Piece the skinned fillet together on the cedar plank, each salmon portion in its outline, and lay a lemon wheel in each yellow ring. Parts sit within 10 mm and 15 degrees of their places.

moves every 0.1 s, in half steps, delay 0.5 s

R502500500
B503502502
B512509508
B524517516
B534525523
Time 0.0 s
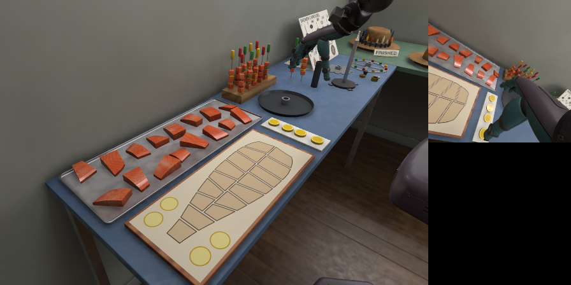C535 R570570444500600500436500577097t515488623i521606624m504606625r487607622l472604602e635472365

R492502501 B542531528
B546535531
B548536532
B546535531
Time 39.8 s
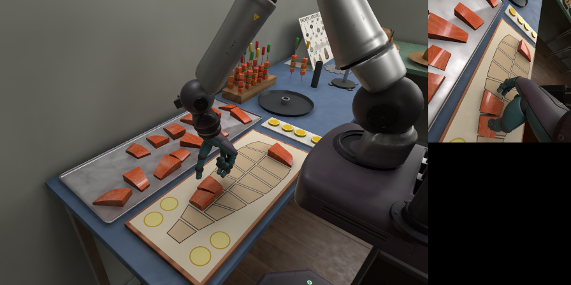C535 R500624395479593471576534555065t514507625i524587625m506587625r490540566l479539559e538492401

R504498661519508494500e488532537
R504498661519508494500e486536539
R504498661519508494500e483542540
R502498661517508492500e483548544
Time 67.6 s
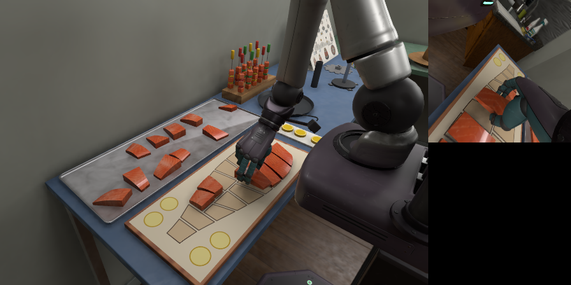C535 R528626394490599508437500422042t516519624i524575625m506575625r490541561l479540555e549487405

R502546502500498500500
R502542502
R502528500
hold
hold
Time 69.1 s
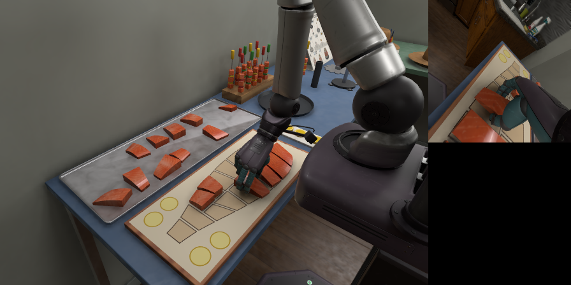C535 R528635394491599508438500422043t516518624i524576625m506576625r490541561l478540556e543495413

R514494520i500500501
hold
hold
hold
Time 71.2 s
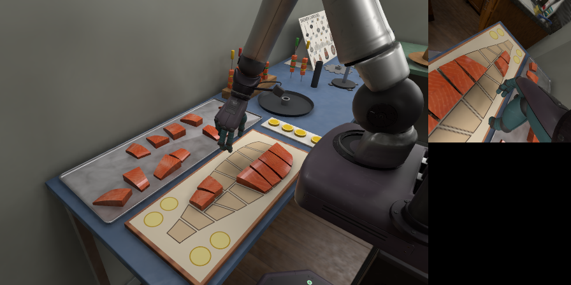C535 R516621430507598520442521421056t515512624i524582626m506582625r490540566l479539560e542488398

R477536558491502505500
R489528529
hold
R500506502
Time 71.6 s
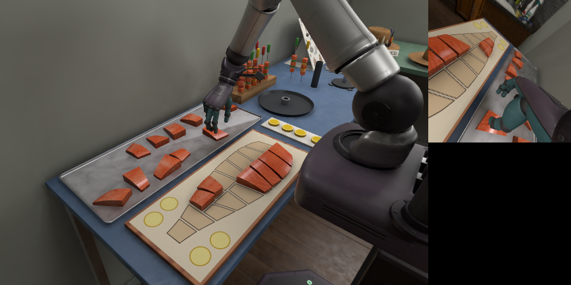C535 R506623455503600505438506422056t515512624i524582626m506582625r490540566l479539560e536503416

hold
hold
hold
R502520500t500501500i500499499m500499500
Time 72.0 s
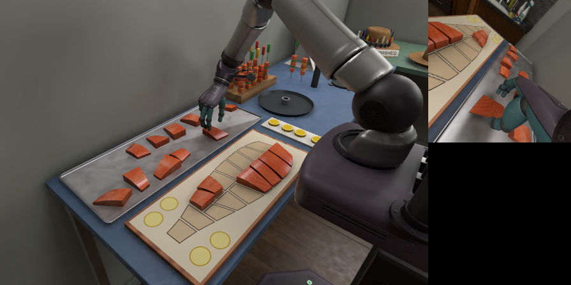C535 R502628465501600500437500423056t515512624i524582626m506582625r490540566l479539560e534516427

R502542500
R502552498
R500548498
R500530498
hold
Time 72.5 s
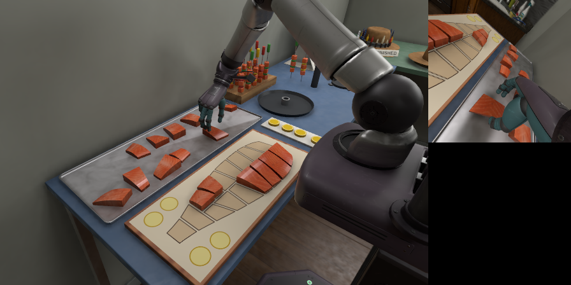C535 R502629465500600500437500423056t515512624i524582626m506582625r490540566l479539560e534517427

hold
hold
hold
Rt500512500i500488500m500488500
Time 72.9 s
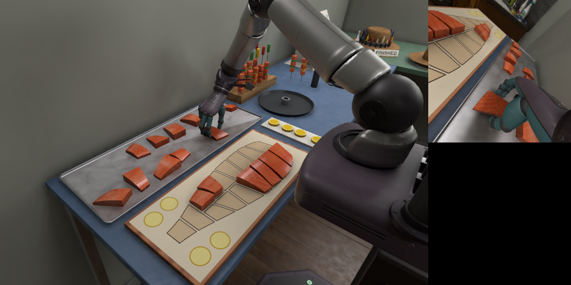C535 R502637465501600500437500423054t515512624i524581625m506581625r490540566l479539560e533521430

Rt500504500i500498500m500498500r500500499
Rt500503500i500497500m500497500r500501500
Rt500504500i500495500m500495500
Rt500504500i500495500m500495500
Rt500504500i500495500m500495500
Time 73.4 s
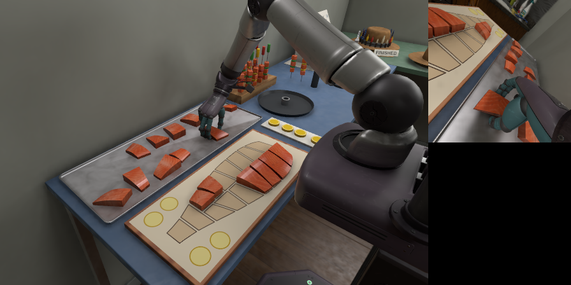C535 R502638465500600500437500423054t515513624i524581625m506581625r490540566l479539560e533523430

Rt500505500i499496500
Rt500506500
Rt501504499i499498500
Rt501507499i500497500m500496499r500500498l500500498
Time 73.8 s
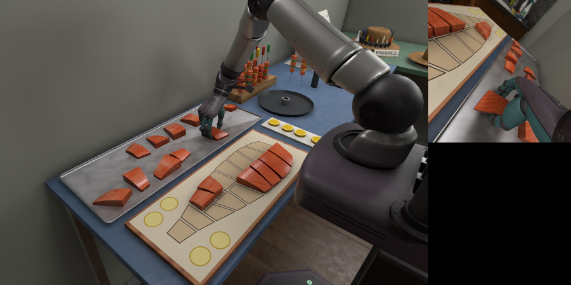C535 R502638465500600500437500423041t515518625i524574625m506574626r490541566l479539560e533523430

Ri500496499r500500497
Rm500496499r500500497l500500497
Rr500500497
Rl500501498
R502486500r500501498
R502466498
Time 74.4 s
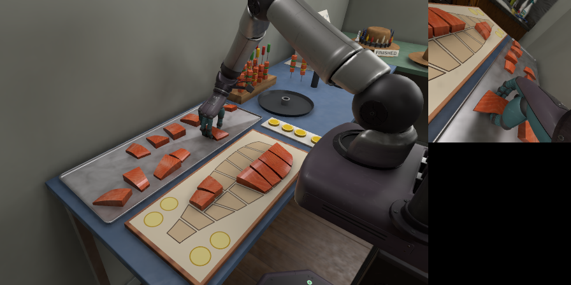C535 R502638465500600500437500423037t515520625i524572626m506572626r490541566l479539559e533523430

R503446492m500497499e514460485
R506432479e517444474
R512432447
R521438408
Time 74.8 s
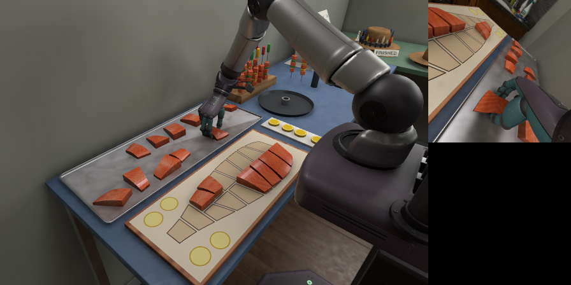C535 R502638465500600500437500423035t515521625i524571625m506570626r490541562l479539556e533523430

R529456372500502500500
R533474349
R537488339500504500500
R537494335
